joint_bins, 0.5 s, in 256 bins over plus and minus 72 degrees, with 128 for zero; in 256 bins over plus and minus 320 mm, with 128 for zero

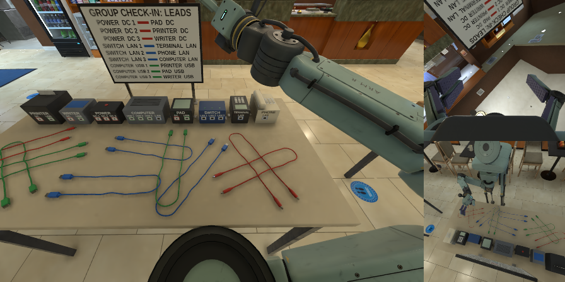R joints 89 107 -59 126 31 -16 -59, 732 5 1259, 85 47 23, -52 67 53, 120. Torso joints 563. Base. Head 0 46. Camera 236 0 1294, 70 0 -72, 0 -100 0

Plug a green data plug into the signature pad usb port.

126 128 128 128 143 110 139 255 128 128 128 128 128 128
